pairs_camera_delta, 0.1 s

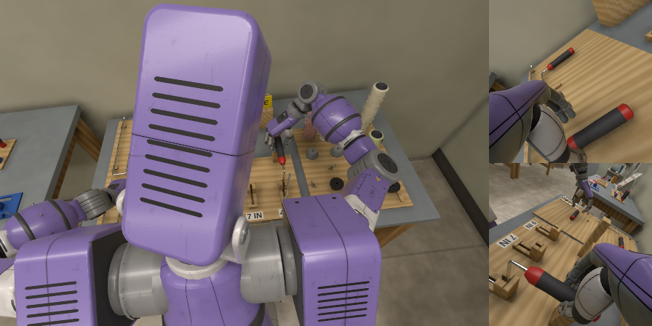R 121 -58 900, 10 63 77, -99 16 0, 18, tips 15 29 124, 23 62 126, 6 61 125, -10 43 56. L -394 128 908, 7 54 84, 11 83 -55, 51, tips 15 -14 125, 23 -79 125, 7 -79 126, -10 -40 66. Base. Camera 861, -6 -54 -84

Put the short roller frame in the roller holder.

R: position x=+0 y=+0 z=+0 rotation rx=+0.0 ry=+0.0 rz=+0.1 grip=-15 thumb thumb_x=+3 thumb_y=+23 thumb_z=-8 index index_x=-2 index_y=-14 index_z=-5 middle middle_x=+0 middle_y=-10 middle_z=-4 ring ring_x=+0 ring_y=+0 ring_z=+0 | L: position x=+0 y=+2 z=+3 rotation rx=-0.1 ry=-0.2 rz=+0.1 grip=-2 thumb thumb_x=+0 thumb_y=-3 thumb_z=+0 index index_x=+0 index_y=+2 index_z=+0 middle middle_x=+0 middle_y=+3 middle_z=+0 ring ring_x=+0 ring_y=+0 ring_z=+0
